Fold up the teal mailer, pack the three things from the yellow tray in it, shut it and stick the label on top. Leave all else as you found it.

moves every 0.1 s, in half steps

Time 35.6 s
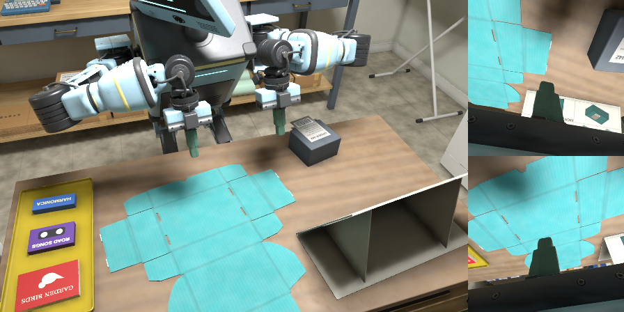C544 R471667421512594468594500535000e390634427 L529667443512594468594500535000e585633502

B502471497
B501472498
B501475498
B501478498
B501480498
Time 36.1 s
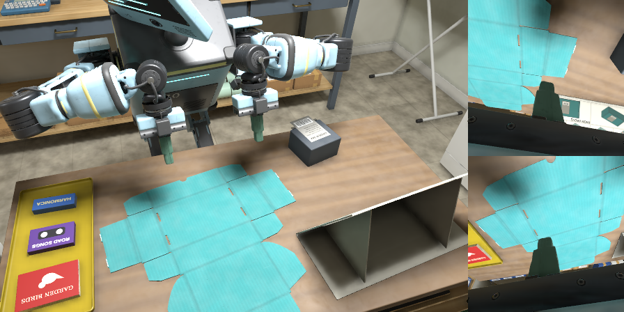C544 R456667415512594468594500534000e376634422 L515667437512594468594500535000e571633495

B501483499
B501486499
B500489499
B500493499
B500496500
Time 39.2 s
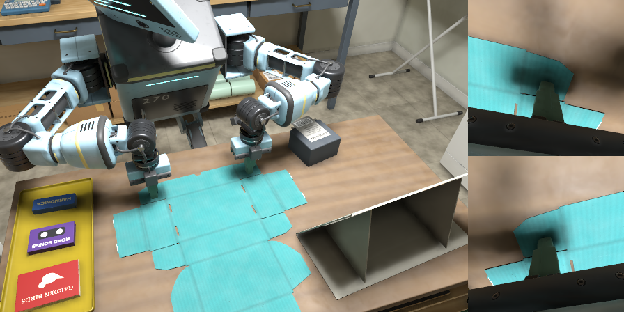C544 R441706422500600499594501533000e365656418 L511707447498600499594502533000e571655497

L512520503503500497500
hold
R505514507502492499500 L508514499502500499500
R509482520502456499500e506484498 L498480481497500512500e505490507
R514452538501416502500e515468496 L484446457490500528500
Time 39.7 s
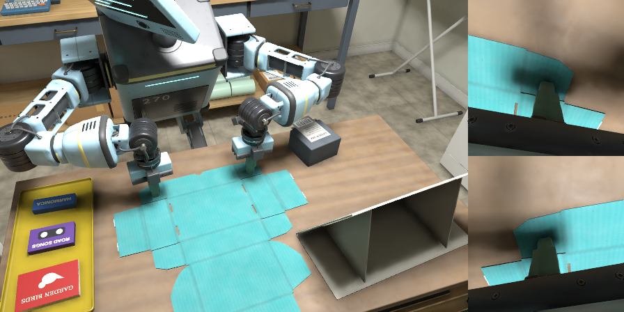C544 R442705424500600500589500546000e366655418 L511705445494600498594506533000e571654497

R530450555498400501500e541472493 L459448424487500536500
R547476573500398500500e564486492 L439474400485500537500
R559496577500398500500 L432496388485500537500
R563502575500396500500 L430500384486498539500
R564520564498396501500 L430516393486498539500
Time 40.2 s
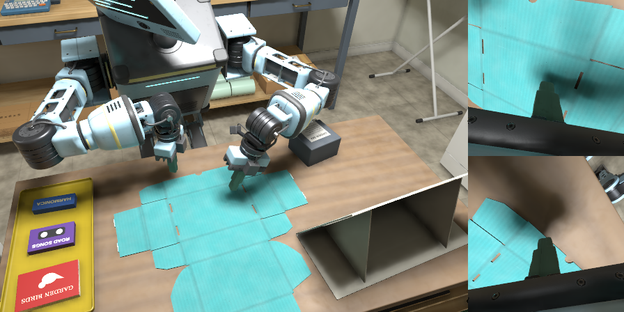C544 R455699442500600499511501599000e383652416 L496698419461591486586542531000e563659487

R561534546498404501500 L434534408487500536500
R536526524500442500500 L460546443490500522500
R512510508 L487546480e490526498
R501500502500498500500 L497528499e501508502
Re500492500 L499518503
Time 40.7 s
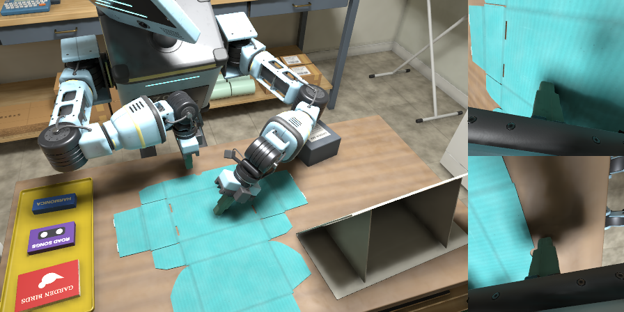C544 R464704449501600498466502594000e394655417 L487706406446582480577558527000e557668482

hold
hold
R499502498
hold
hold
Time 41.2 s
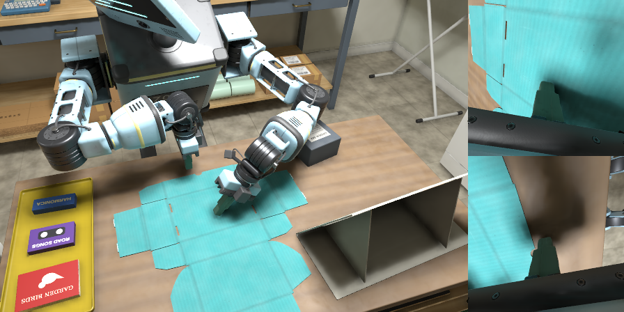C544 R463704449501600498466502594000e394654417 L487706406446581479577558527000e557668482

R500502496
hold
L499518503504500498500
R500500500
hold
R502508495
R504524489
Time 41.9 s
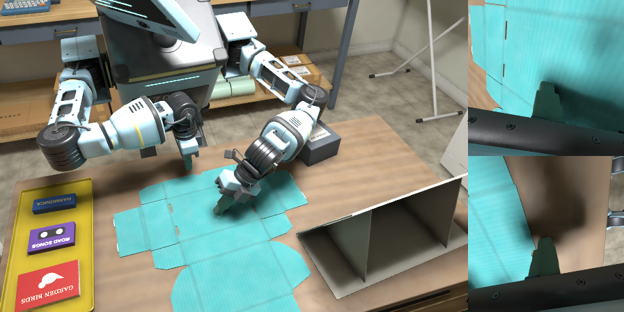C544 R463704448501600498466502594000e394655417 L487706406445581479577558527000e557668482

R505528482
R507516475
R508506473
R508506479
R507498482
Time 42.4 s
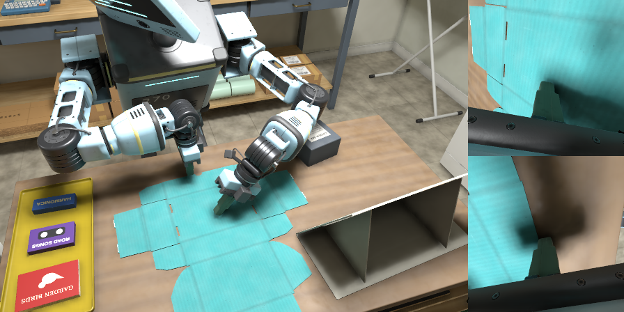C544 R464707445500600500465500594000e393657417 L487705406446581479577558527000e557668482

R505486482495502498500
R506474484487502495500
R507470482478502490500
R510470478473500488500
R511472471471500489500
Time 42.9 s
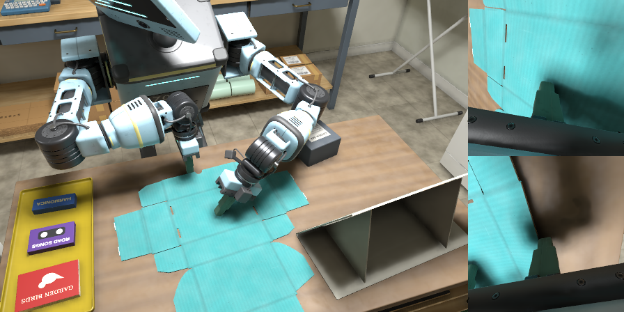C544 R465702443504599488466513593000e393652416 L488705405446581478577558527000e557668482

R515472463474500490500
R519470453479502492500
R522474445
R524484440499502498500e496488500
R523498438510500498500e488500498
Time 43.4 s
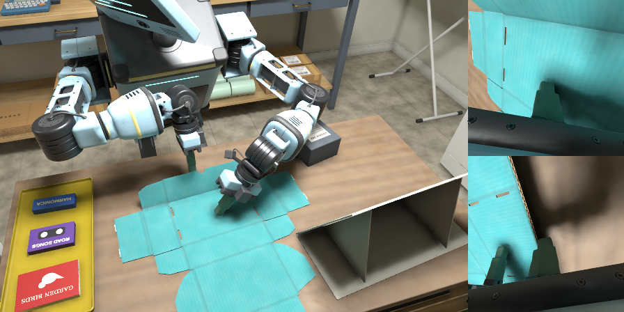C544 R469694433508597476467526591000e393646417 L488706405446581478577558527000e557668482

R518504446516498497500
R514510452517498493500
R515518450512498486500
R516528452505498482500
R513538455499496478500
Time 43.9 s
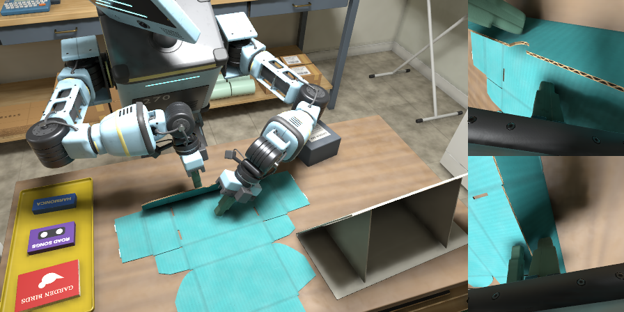C544 R474696420518598488467518593000e388652416 L488706405446581478577558527000e557668482

R509540466498496479500
R506538478498498486500
R504536483499500492500
hold
R499518494501502508500
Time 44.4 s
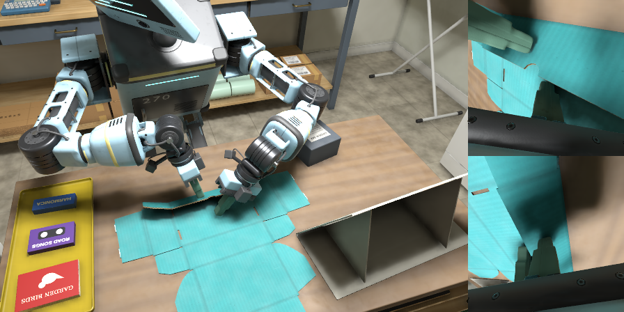C544 R475700416531594487467524591000e382657416 L488706406446581478577558527000e557668482

R495496504502504519500 L493518505
R488476527502506525500e542458501
R478462555503506527500
R466472578502504521536
R456494589501502513500
